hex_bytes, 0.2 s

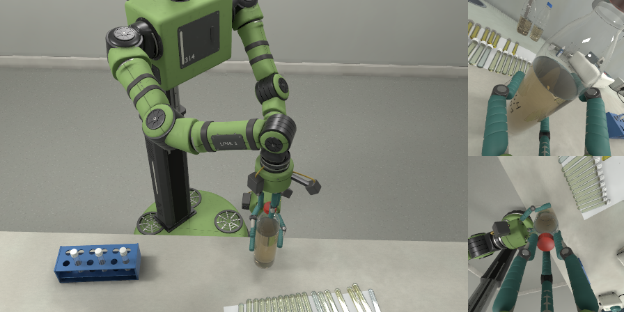R 100 832 674, 0 100 0, 14 0 -99, 31. L 87 960 657, -12 17 -98, -52 -85 -8, 80. Camera 1962, 1 70 71, 100 -2 0

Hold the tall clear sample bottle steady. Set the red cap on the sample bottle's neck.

8008097F58028013B78DF80080080080080080043A
